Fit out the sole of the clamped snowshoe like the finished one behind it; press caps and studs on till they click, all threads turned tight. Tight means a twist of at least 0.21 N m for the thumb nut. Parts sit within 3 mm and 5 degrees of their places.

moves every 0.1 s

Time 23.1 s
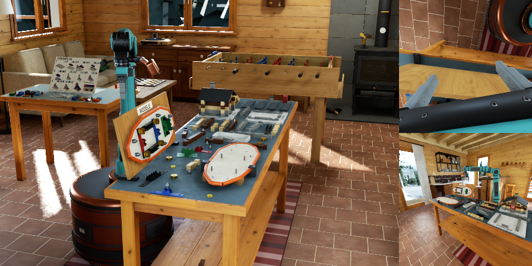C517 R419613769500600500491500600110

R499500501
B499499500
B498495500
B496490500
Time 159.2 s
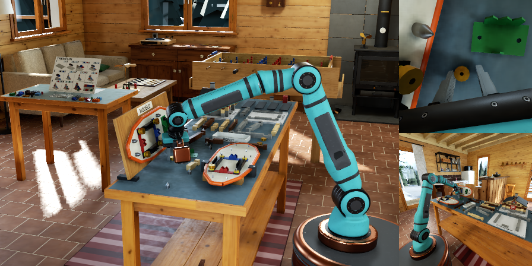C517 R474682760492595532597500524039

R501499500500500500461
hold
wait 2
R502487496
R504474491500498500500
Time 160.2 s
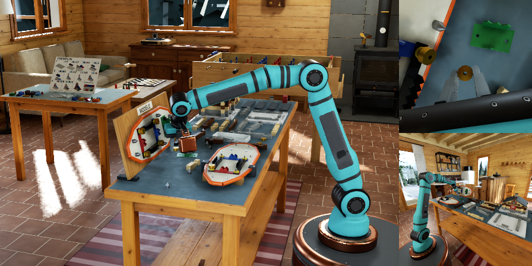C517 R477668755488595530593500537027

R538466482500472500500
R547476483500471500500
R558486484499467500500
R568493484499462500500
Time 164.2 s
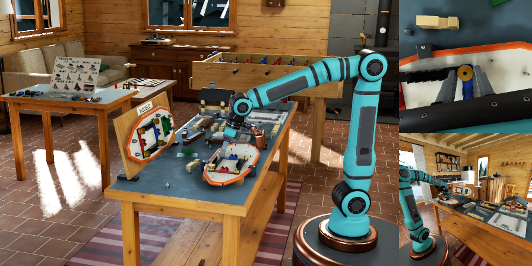C517 R527670742468595506517500598034

R501499500499500494500
R501499500498500490500
R500499500497500486500
R501499500497500485500
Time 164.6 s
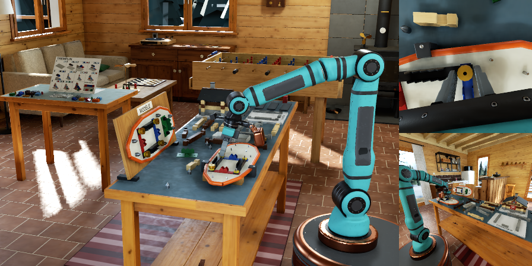C517 R527670742477597504517500598034

R501499500497500484500
R501499500497499485500
R501499500497500486500
R501499500498500489500
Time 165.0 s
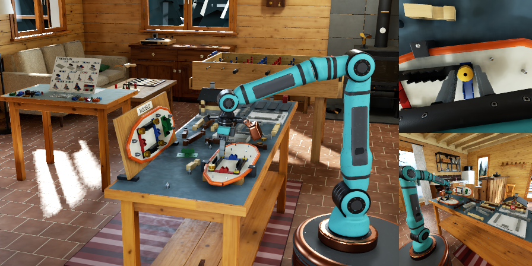C517 R527670742493600501517500599034

R501499500499500493500
hold
hold
R501498500500500500466
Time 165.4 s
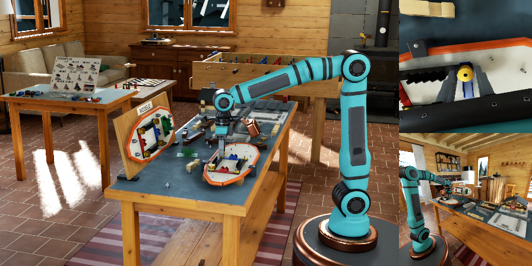C517 R527670742500600500517500599034

hold
hold
hold
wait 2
R501499500500522500500
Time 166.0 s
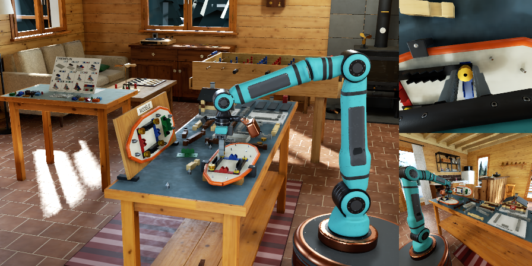C517 R527670742500600500517500599027

R501499500500545500500
R501499500500564500500
R501499500499570500500
R501499500499571500500
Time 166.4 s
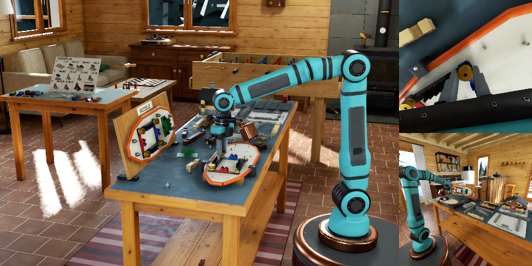C517 R527670742500600500567500574027

R501499500499572500500
R501499500499572500500
R501499500499572500500
R501499500499572500500
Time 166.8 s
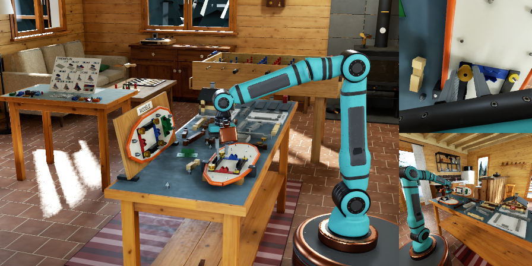C517 R526670742500600500600500503027

R501499501500572500500
R501499501500572500500
R502499501500572500500
R502499500500572500500
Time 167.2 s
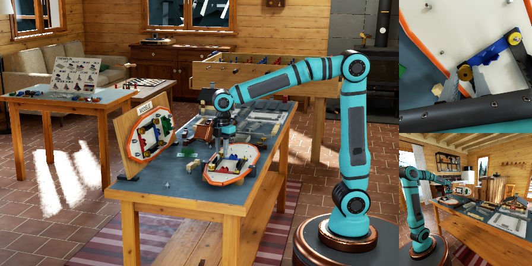C517 R526670742500600500571500430027

R502499500500572500500
R502499500500572500500
R502499500499572500500
R502499500499572500500
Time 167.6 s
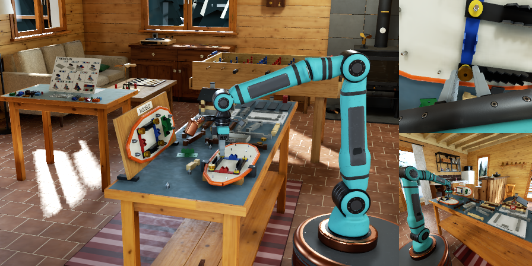C517 R526670742500600500499500400027

R502499500499572500500
R502499500500572499500
R502499500500572499500
R502499500500572499500
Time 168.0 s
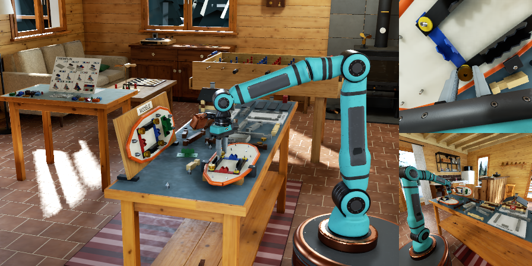C517 R526670742500600500427500431027

R502499500500572500500
R502499499499572500500
R502499499499572500500
R502499499499572500500
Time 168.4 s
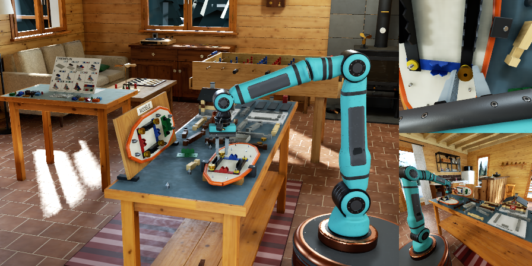C517 R526670742499600500400499505027

R501499499499572499500
R501499499499572499500
R501499500499572499500
R501499500499565499500
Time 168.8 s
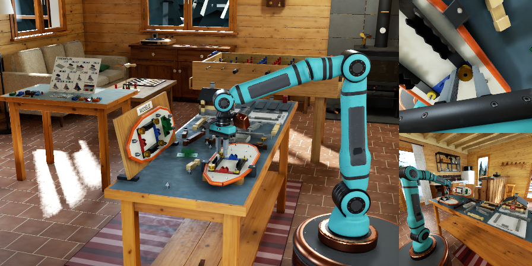C517 R527670742499600500434499575027

R501499500499549499500
R501499500499531500510
R501499500499516500507
hold
